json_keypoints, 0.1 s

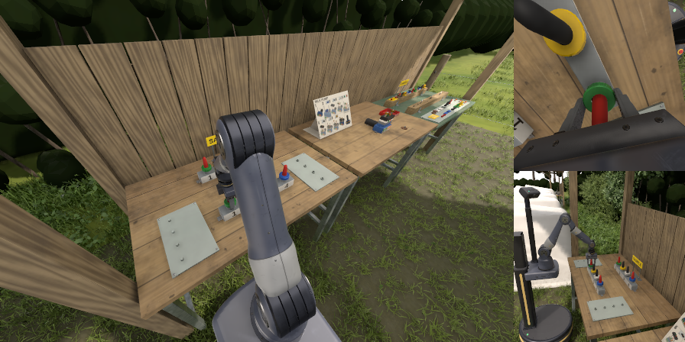R 497 -61 944, 0 0 -100, -99 15 0, 55. Base. Camera 12 108 1579, 62 -41 -67, -55 -84 0
{"arm": {"points": [497.1, -61.1, 1063.9, 534.4, -67.0, 944.0, 460.4, -55.7, 943.7]}, "base": [0.0, 0.0, 0.000]}

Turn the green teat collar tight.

{"arm": {"points": [496.9, -60.9, 1064.2, 524.0, -80.0, 944.3, 470.0, -42.6, 944.1]}, "base": [0.0, -0.1, 0.000]}
